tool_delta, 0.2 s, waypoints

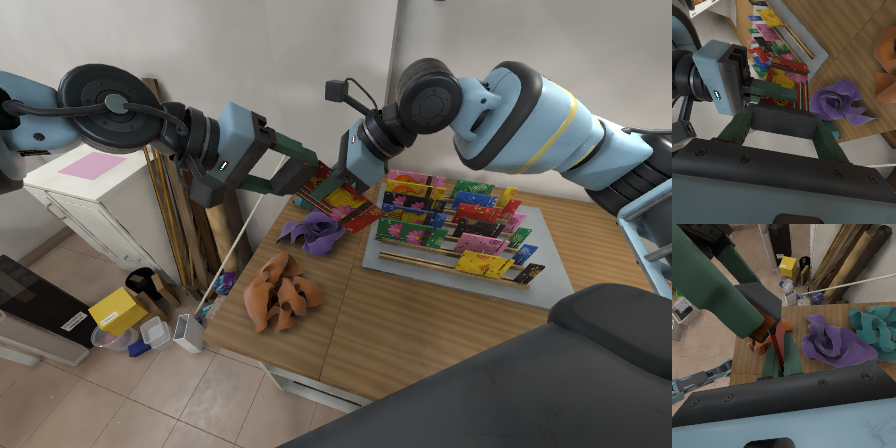R -28 273 331, -66 75 5, 8 1 100, 3. L -67 229 319, 70 60 38, -67 74 5, 74. Base. Camera 506, 0 73 68, 100 0 0

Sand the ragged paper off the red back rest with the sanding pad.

R504498500500501499497 L501500504500500500490 B500500500
